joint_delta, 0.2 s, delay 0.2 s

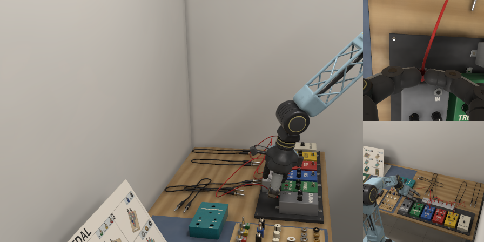R joints -23 7 -4 127 -19 36 113, 571 118 76, 25 -13 -96, 16 -97 17, 3, tips 0 -15 158, 30 95 177, 0 11 160, -30 94 176. Torso joints 320. Base. Camera 241 1500 722, 41 -87 -27, -91 -41 -5

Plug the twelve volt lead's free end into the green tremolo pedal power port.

R549611528342610774396497t500504498i500500500m500494497r500500500 B500500500
